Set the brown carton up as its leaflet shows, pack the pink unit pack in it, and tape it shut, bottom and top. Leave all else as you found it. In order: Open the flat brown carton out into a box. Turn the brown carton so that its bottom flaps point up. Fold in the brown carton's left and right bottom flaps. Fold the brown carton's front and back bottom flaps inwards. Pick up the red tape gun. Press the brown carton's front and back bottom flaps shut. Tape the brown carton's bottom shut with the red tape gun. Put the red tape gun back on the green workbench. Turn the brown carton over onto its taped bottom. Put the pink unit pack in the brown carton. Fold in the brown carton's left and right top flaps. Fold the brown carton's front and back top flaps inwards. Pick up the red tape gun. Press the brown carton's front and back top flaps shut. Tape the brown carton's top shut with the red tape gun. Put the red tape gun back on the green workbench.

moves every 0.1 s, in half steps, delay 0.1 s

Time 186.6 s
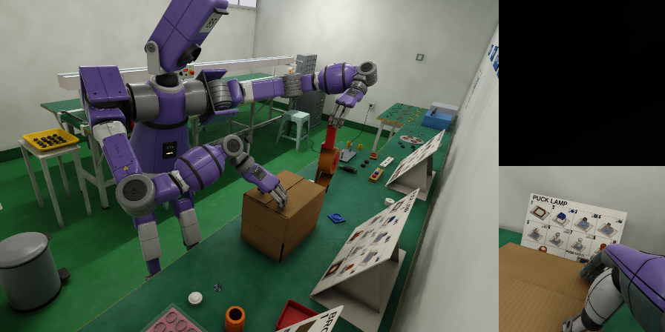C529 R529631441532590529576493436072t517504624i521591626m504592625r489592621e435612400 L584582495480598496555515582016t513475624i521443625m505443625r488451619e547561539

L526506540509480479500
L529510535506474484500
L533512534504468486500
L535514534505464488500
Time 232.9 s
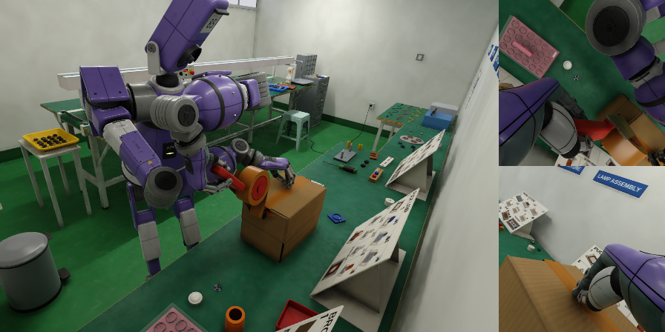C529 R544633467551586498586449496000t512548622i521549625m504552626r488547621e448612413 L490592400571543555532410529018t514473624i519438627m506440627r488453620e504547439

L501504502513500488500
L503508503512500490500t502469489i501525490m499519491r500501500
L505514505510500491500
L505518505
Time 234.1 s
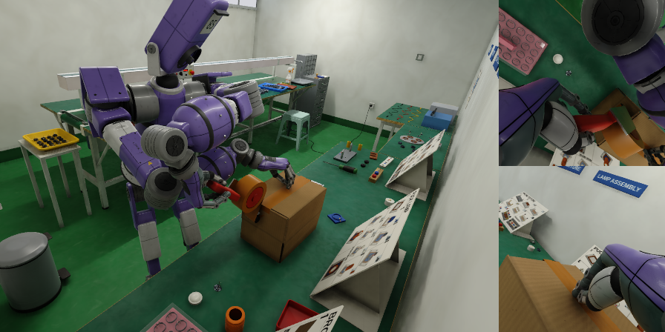C529 R544633467551586498586449496000t512548622i521549625m504552626r488547621e448613413 L489603400575533558524406522013t519467623i528432628m502446625r488453620e500553436

hold
L503500503t496478491i498534487
L501498502505500496500
L496490495497498497500t495478492i499533488r500499500e499502502
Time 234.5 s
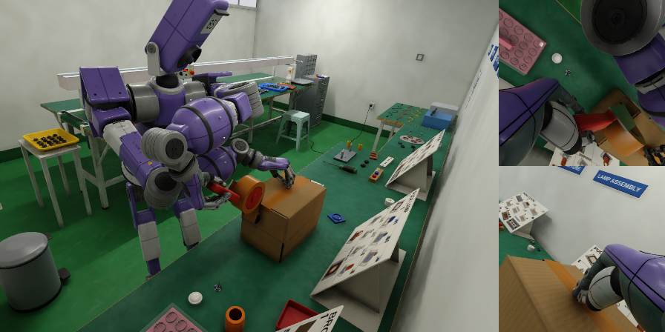C529 R544633467551586498586449496000t512548622i521549625m504552626r488547621e448613413 L489603400575532558524405521013t520466623i521431628m502446625r488454620e499554435

L490480488491496498500e499502502
L489474484489496499500t494478491i498537484e495496504
L493472481493498498500
L501470481t494478491i498534486m502509495r500501500
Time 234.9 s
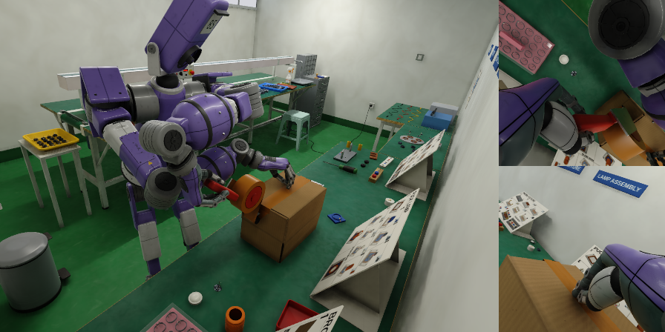C529 R544633467551586498586449496000t512548622i521549625m504552626r488547621e448613413 L488600398574536557524407528012t519467623i522432628m503446625r488453620e500554436

L508470483501500498500i497534485
L512466484i497535485e484480502
Re499498498 L512466484503500497500e480474502
L510466485505500496500e471480500
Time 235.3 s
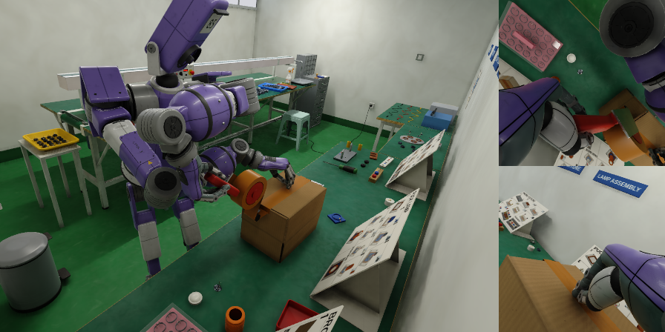C529 R544633467551586498586449496000t512548622i521549625m504552626r488547621e448613413 L489594394574538556523408531012t517468623i522434628m503446625r488454620e496550435

Re496496501 L510466485505500495500i497533486r500499500e471478500
Ri499497498r500502500 L507484490i497535485
Ri499496498r500500501 Li497531487m502508496
Ri499498499m500497498r500504500 Li496535484r500501500
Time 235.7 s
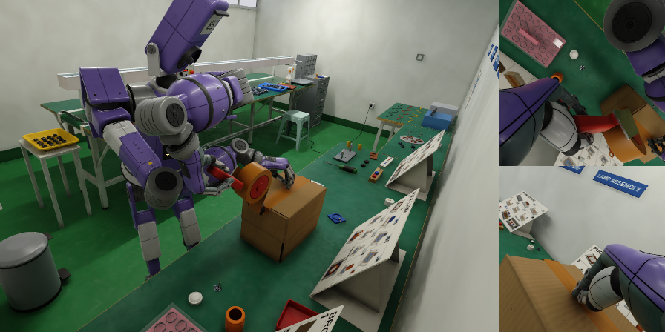C529 R544633467551586497586449496000t512547622i521548625m504552626r488547621e448612412 L491586391574536557522407530012t516468623i524435627m503447625r488454620e491546435

Ri500497499m500495498r500499500 L501498502i496531486r500501500
hold
L503500503i496533485r500499500
L508506508500500500500
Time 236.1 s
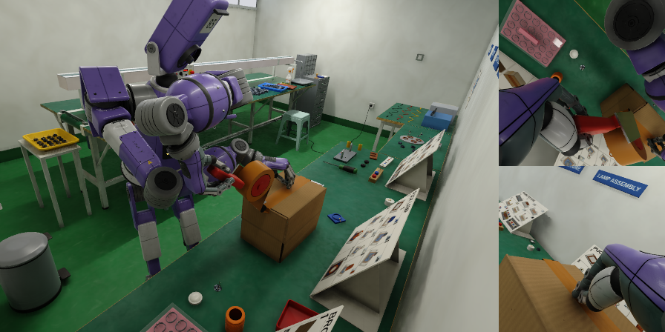C529 R544633467551586498586449496000t512548621i521547625m503552626r487548622e448612412 L491588391574536557522407530012t515468623i525436627m504447625r488454620e491547435

L513510515498498501500
L516512520498498501500e543506513
L516512520499498498500t499477492i495532486m500507497r500501500e541510511
Re499502502 L516512518e531508508
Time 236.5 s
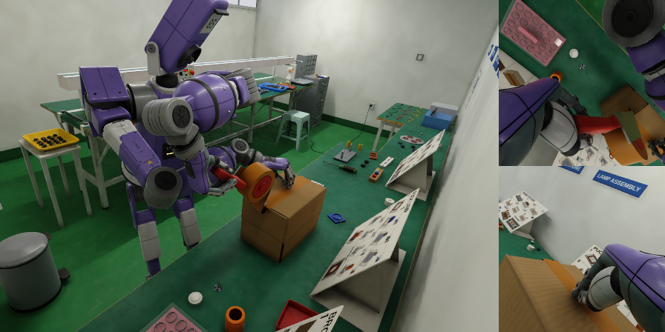C529 R544633467551586498586449496000t512548621i522547625m503552626r488547622e448612412 L493590394573538556523408532012t515468623i524436627m505447625r488453620e498546437

L515508517507498494500i495533485e516506506
Re497496503 L515502517510498491500i495531487e501494504
Rm501495498 L513508515516498489500e492500500
L512498511514500490500e487494499
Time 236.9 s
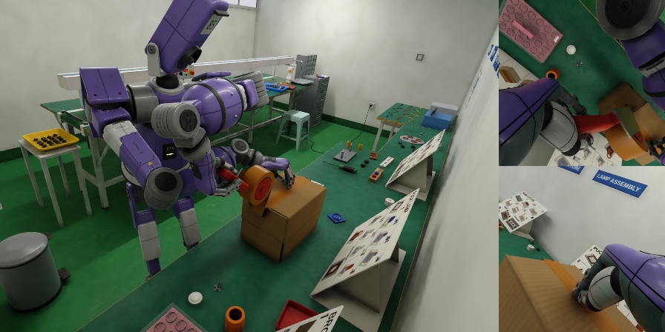C529 R544633467551586498586449496000t512548621i522547625m503552626r488547622e448613412 L495592397573536557521407532013t516468623i523434627m504448625r488454620e502547438

Re496502501 Le493502496
Re495496504
hold
hold
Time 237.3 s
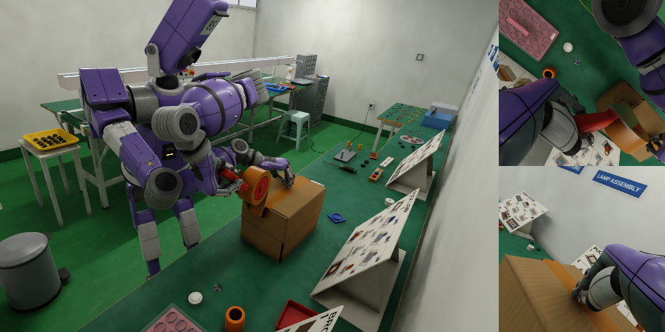C529 R544633467551586498586449496000t512548622i522547625m503552626r488547622e448612412 L496592398574534558520407530013t517468623i523432628m504448625r488454620e502546439

L509508502510498491500
L514506498
L516510498e496522493
L514514498508500492500t496478492m501505497r500499500e498524492
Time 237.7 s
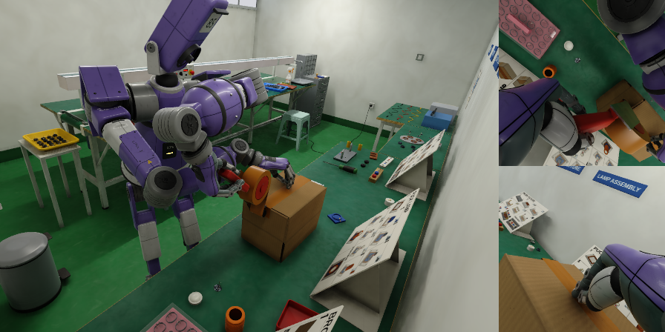C529 R544633467551586498586449496000t512548622i522547625m503552626r488547622e448612413 L497593397573534559518407530013t517468623i523432628m504448625r488454620e501546438

Re498500501 L510516499e498522492
L509514502
L507516502509500493500
L505522503
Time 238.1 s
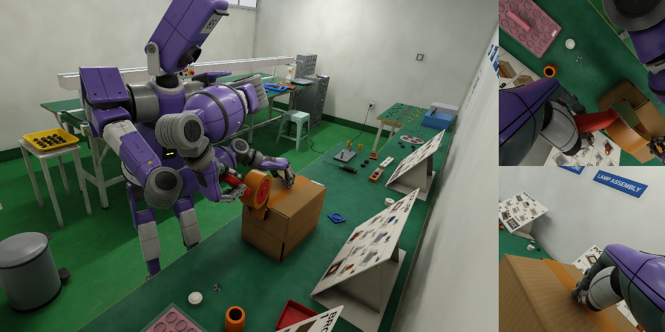C529 R544633467551586498586449496000t512548622i522547625m503552626r488547622e448612412 L498595396573534559518407531013t517468623i523433628m504448625r488453620e502549438

L505512505
Lt495478493m501505498r500501500
hold
L505500505
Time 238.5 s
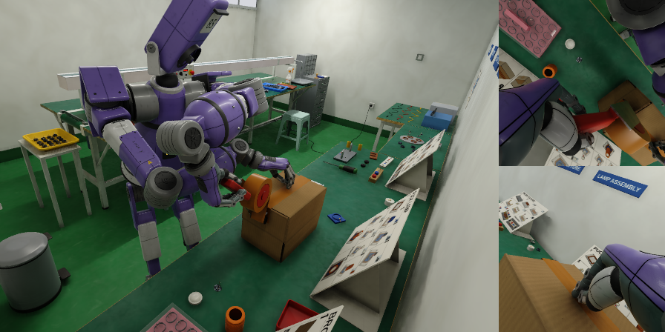C529 R544633467551586498586449496000t512548622i522547625m503552626r488547622e448612412 L498598396573534559518407531013t517468624i523432628m504447625r488454620e502551437

L505498503507500494500
L495484491501502502500
L486466481492502508500
L486442479487502512500t496479492i497534486r500499500
L493420481485502515500t500478492i496536483
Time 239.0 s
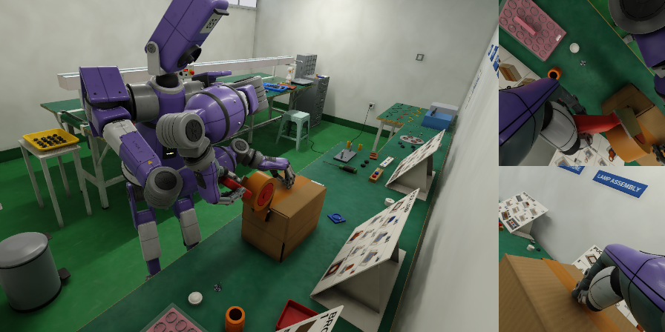C529 R544633467551586498586449496000t512548622i522547625m503552626r488547622e448612412 L497595394572539557522409535012t514468624i523435627m504447626r488454620e502549438

L506402492482500518500i497534485
L519400507480500518500i498533486r500501500e532440541
L531398522478500519500i497534484e550424559
L539404535478500519500e553426576
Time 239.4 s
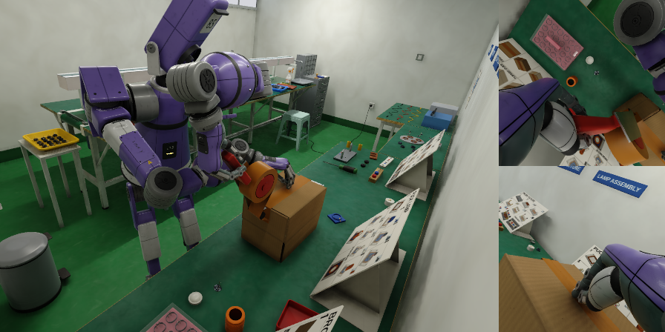C529 R544633467551586498586449496000t512548622i522547625m503552626r488547622e448612412 L497577392566557549534419548012t513468624i522435627m504447626r488453620e506539443

L546406543477500521500t501478492r500499500e561438584
L546418543481500520500e560464579
L531444529487500512500e535480550
L513478511497500505500t502477492i497534484m501505497r500501500e512496520
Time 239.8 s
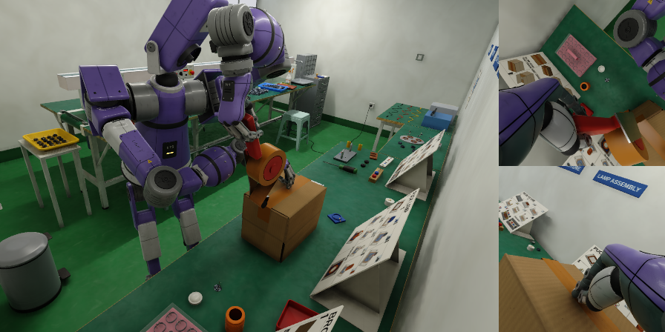C529 R544633467551586498586449496000t512548622i522547625m503552626r488547622e447611413 L505559400556574537545435561012t513468624i522436627m504447626r488454620e519527459

L499500498e498504501
Le496496501
Lt503476492r500499500
hold
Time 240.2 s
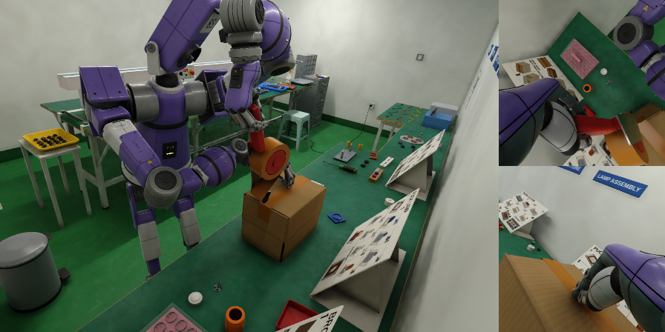C529 R544633467551586498586449496000t512548622i522547625m503552626r488547622e448612413 L507556401554576535547438563012t513469624i523437627m504447625r488454620e520526462

R497506497 L506498500500500500500
R478482496 L529486508492500508500
R456456492501504504500 L555476520482500516500t504476491m500504498r500501500
R438450480501508504500t504499501i499500500m501497498r500504500 L560474527480500518500
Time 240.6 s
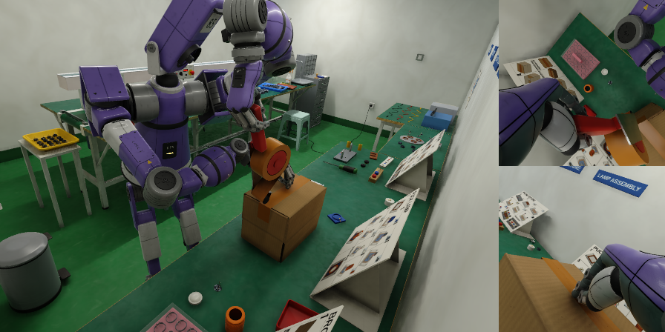C529 R542632466550586498586450496000t512547622i522547625m503552626r488547622e447612412 L509555402552579533548441564012t514469624i523437627m504447625r488453620e523526464

R426466465502514506500t504500500e468494461 L551482525483500515500
R416486445502518508500t504501500e454500457 L537488521487502512500e536510548
R411494434502520508500t504504499i499497498m500496497e444506456 L530490518488502510500e531508543
R408500431502522508500t504507498i499495498m500495497e436508456 L529490521490500509500t505476491r500499500e528510540
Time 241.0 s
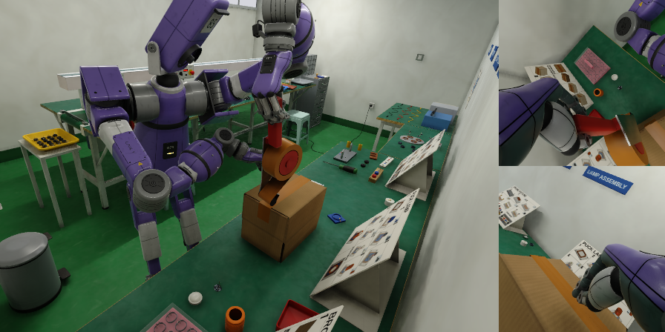C529 R528625459547588495587453488000t512547622i521548625m504552626r488551622e441611404 L520552406543588521555457571012t514469624i523437627m504447625r488454620e533529475

R409502430500522508500t504508497i499494497m501494497e432506459 L531492522492500509500e527514538
R417504428500522508500t505508497e431502461 L530494527492500509500e528516542
R422506422502522508500t505509497i499493497m501493497e425498463 L532496532490500509500e530520548
R434512415502522508500t505510496e421494462 L533500545490500509500e533524557
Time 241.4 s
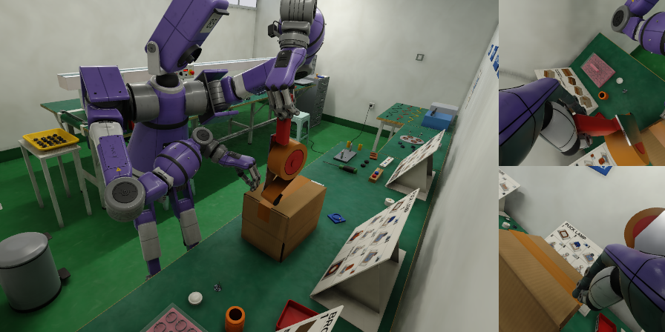C529 R510625444542590489587457475000t512548622i521548624m504553626r488551622e426612395 L526551411536592513558467574012t514469624i523437627m504447625r488453620e539532484

R444518406502522508500t505511496i499492497m500492496e415490466 L537502556491500511500e534528567
R455522400502520506500e413488471 L539504564491500511500e531532574
R460526397502520506500t505510496e414484475 L540504568490500509500e527534580
R465526398502522506500t505507497i500494497m501493496e420482481 L538506568490500509500e522536579
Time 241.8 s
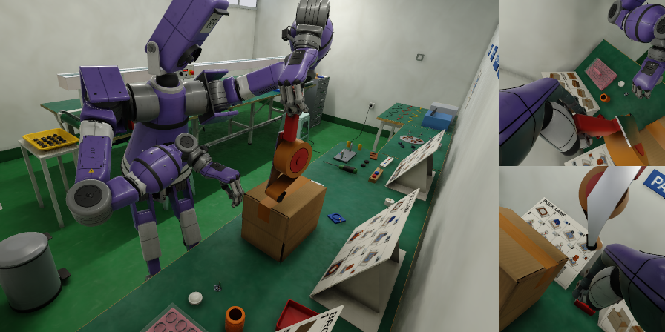C529 R498629425535592484584461461000t511549622i520547625m503553627r488551622e408611388 L533551422529595505560478577011t514469624i523437627m504447625r488453620e546538497

R463524398504520505500e423480486 L538504568491500511500t506475491r500501500e517536576
R458522397503520503500t506510495i499493496m502493496e420476489 L544506573490500509500e512538578
R454518403501516504500t506517492i498489495m502491495e423474491 L546508574492500508500e507540575
R446508403501514502500t506518492m501490495e417466494 L550506579492500508500e502538574
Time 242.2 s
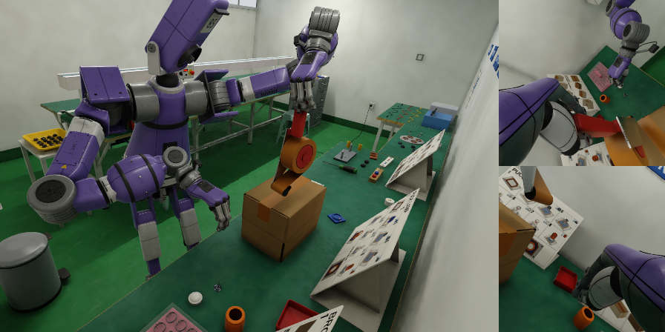C529 R490634403529594482579465449000t512549621i521547624m503553626r488551622e392606384 L542554436523597497561488578011t514469624i523438627m504448625r488454620e549546514

R438506407501512502500t507518491i500488494e413462500 L554508580494500508500e497538569
R435500410501510502500t508519490e414458506 L554506582493500506500e493534564
R430500408501510502500t508518491e416456511 L557508584493500506500e491534563
R498500501500500500500t508520489i499488494m502488494 L485494483503500497500e501494489
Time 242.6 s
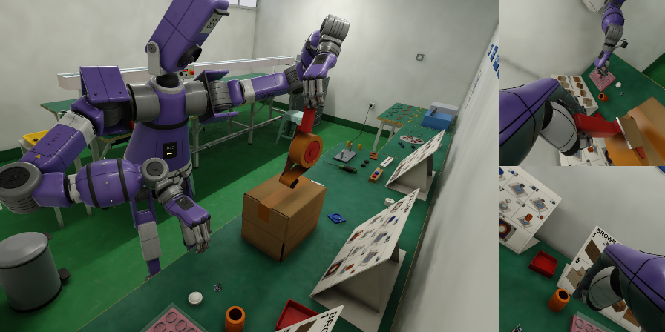C529 R480636386527594480575467443000t511550621i520545623m502553627r488551622e376600384 L553555453517598490562497579011t514469624i523438627m504448625r488454620e549553529

Rt507521489 Lt506474490r500499500
Rt507522488
Ri499488493
Rt507520489i499489494 Lt505472489i497527487m501500500r500501500
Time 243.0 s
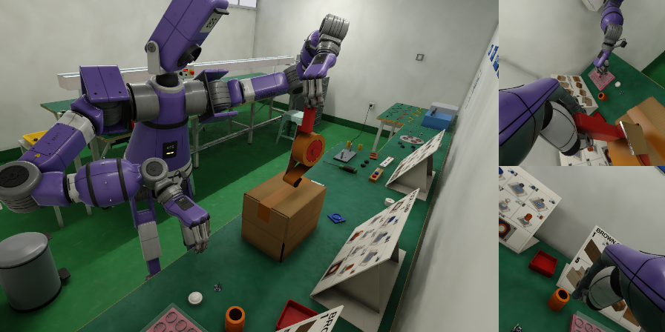C529 R480636386527594480575467442000t511550621i521545623m501553626r488551622e376600384 L551555451519598491562495579011t516471624i522440626m504450624r488454620e549552527

Rt508521489i499488494m504489494 Li498529485
Rt508522488 L498498499500500500500 E499500
Rm503488494 L499498498r500499500 E488499
Lm500499500 E467498
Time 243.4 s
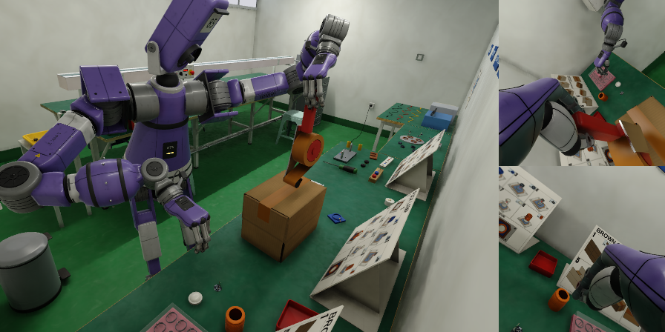C529 R480636386527594480575467442000t511550621i520545623m504554627r488551622e376600384 L551555451518598491562496579011t517471624i520440626m505449624r488454620e549553528

Rm500487493 E439496
Rt507521488 E410495
Rt507521489 E383494
Rt507522488 E360493
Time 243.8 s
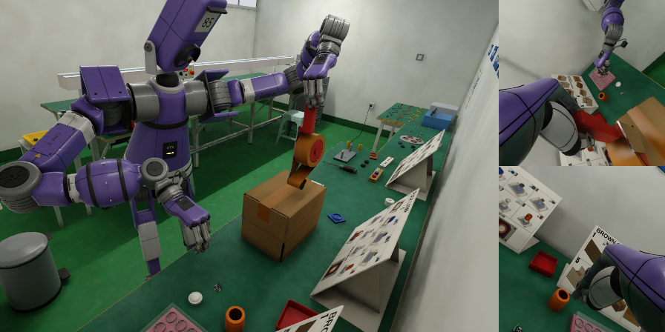C529 R480636386527594480575467442000t511550621i520545623m504554627r488551622e376600384 L551555451518598491561496579011t517471624i520440626m505449624r488453620e549553528

Rt507520489i499489494 E343492
E332491
Lt503472489m500498501r500501500 E328491
Rt507522488i499488494 E331491
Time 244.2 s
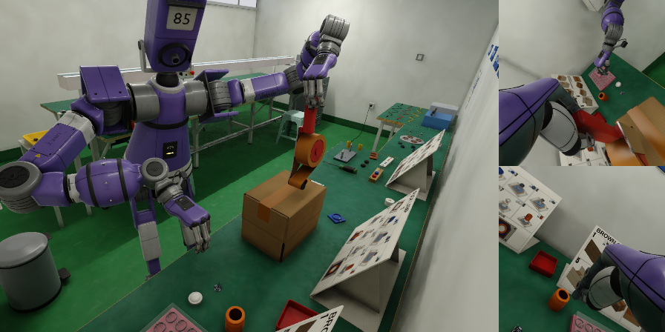C529 R480636386527594480575467442000t511550621i521544623m503554627r488551622e376600384 L551555451518598491561496579011t517471624i520440626m505449624r488453620e549553528

E340491
Rt507521488 E356492
Rt507520489i499489494 E377493
E403495
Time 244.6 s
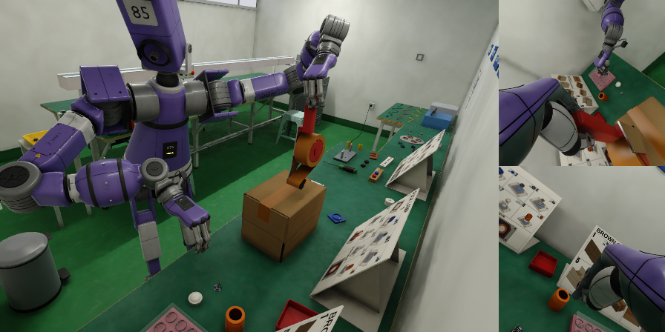C529 R480636386527594480575467442000t511550621i520545623m503554627r488551622e376600384 L551555451518598491561496579011t516471624i520440626m505449624r488454620e549553528

Rt508521488i499488493 E433497
Ri498489494
Rt507521488
hold
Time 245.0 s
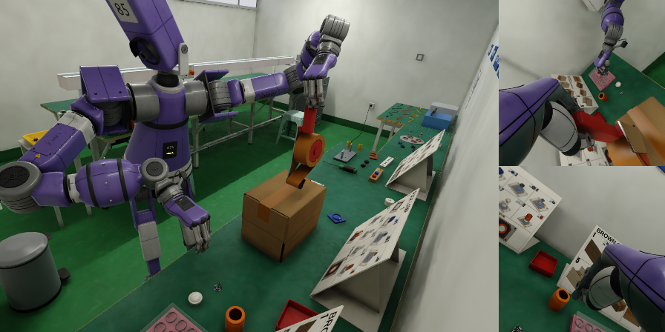C529 R480636386527594480575467442000t512550621i521544623m503554627r488551622e376600384 L551555451518598491561496579011t516471624i520440626m505449624r488454620e549553528

Lt502472489m500498501r500499500
hold
hold
hold
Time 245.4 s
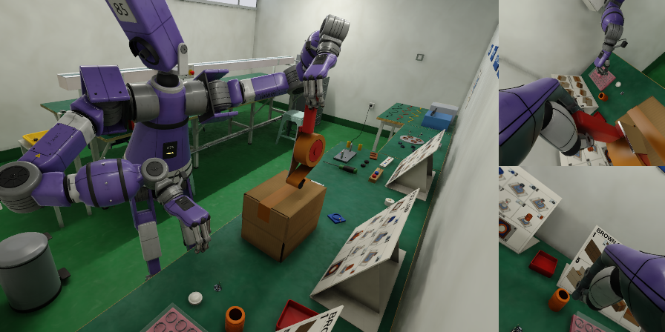C529 R480636386527594480575467442000t511550621i521544623m503554627r488551622e376600384 L551555451518598491561496579011t516471624i520440626m504449625r488453620e549553528

R500500500e499510503
Re497534514
Re497554527
Re498562536 L498496501
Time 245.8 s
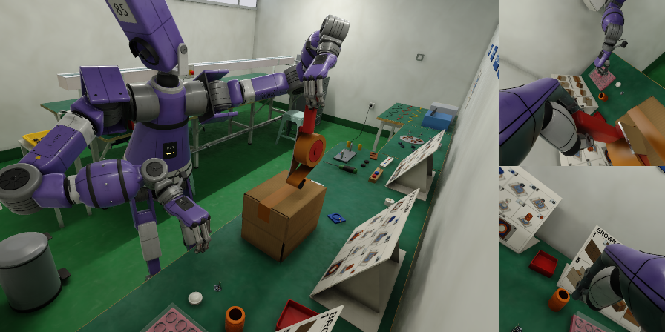C529 R480636385527594480575467443000t511550621i521544623m503554627r488551622e376602385 L551555451518598491561496579011t515471624i520440626m504449625r488453620e549553527

Re500562539
Re502562542
Re507564546
R500500500e512564553
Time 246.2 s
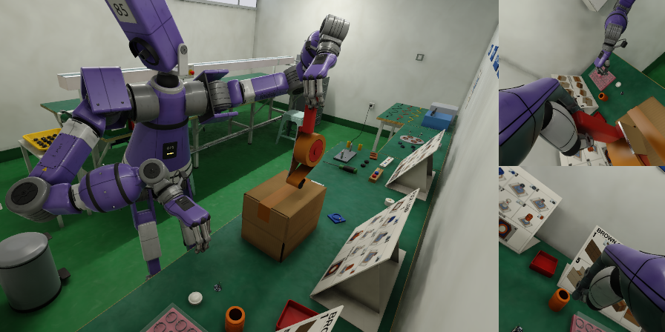C529 R480636386527594481575467443000t511550621i521544623m503554627r488551622e376615393 L551555451518598491561496579011t515471624i520440626m504449625r488453620e549553527

Re517564556
Re520562561
Re519546548
hold
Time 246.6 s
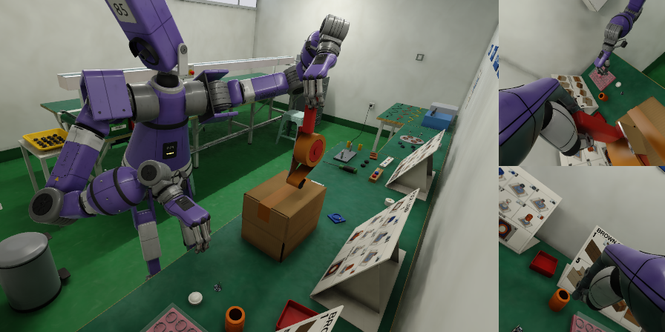C529 R480636386527594481575467443000t511550621i521544623m503554627r488551622e379628404 L551555451518598491561496579011t515471624i520440626m504449625r488453620e549553527

hold
hold
E501500
E511500
